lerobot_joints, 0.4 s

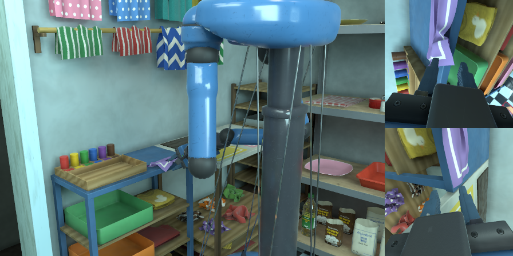R joints -37 -29 118 -41 -49 -37, 403 -109 758, 82 0 -57, 57 0 82, 36. L joints -49 -23 114 -47 -58 -27, 402 54 758, 83 0 -57, -57 -1 -83, 36. Torso joints 598. Base. Camera -748 1151 1323, 66 -71 -24, -73 -68 -1
{"right_j1.pos": -36.9, "right_j2.pos": -28.6, "right_j3.pos": 118.1, "right_j4.pos": -40.7, "right_j5.pos": -48.6, "right_j6.pos": -37.1, "right_grip.pos": 38, "left_j1.pos": -49.4, "left_j2.pos": -22.8, "left_j3.pos": 114.2, "left_j4.pos": -47.2, "left_j5.pos": -58.4, "left_j6.pos": -26.8, "left_grip.pos": 38, "t1.pos": 598.2, "forward.pos": 0.0, "left.pos": 0.0, "turn_left.pos": 0.0}

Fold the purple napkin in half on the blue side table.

{"right_j1.pos": -33.4, "right_j2.pos": -26.1, "right_j3.pos": 114.6, "right_j4.pos": -38.8, "right_j5.pos": -45.7, "right_j6.pos": -39.9, "right_grip.pos": 46, "left_j1.pos": -49.9, "left_j2.pos": -22.2, "left_j3.pos": 105.9, "left_j4.pos": -60.8, "left_j5.pos": -51.6, "left_j6.pos": -13.9, "left_grip.pos": 55, "t1.pos": 598.2, "forward.pos": -0.1, "left.pos": -0.2, "turn_left.pos": 0.0}
